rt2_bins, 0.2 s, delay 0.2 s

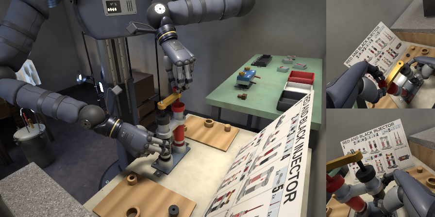R 462 -41 105, -3 82 -57, 100 4 0, 30, tips 15 25 124, 24 70 125, 6 69 125, -10 43 56, -22 42 51. L 424 42 256, 1 0 -100, -100 -8 -1, 17, tips 15 -31 124, 24 -63 125, 5 -63 125, -10 -40 59, -21 -41 54. Base. Camera 883 -253 475, -78 41 -47, 49 87 -6

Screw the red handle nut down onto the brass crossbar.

0 128 128 128 128 128 128 215 128 128 128 128 128 128 128 128 128 128 128 128 128 128 128 128 128 128 128 128 43 248 128 130 129 128 127 128 128 127 129 128 127 127 128 127 128 128 128 128
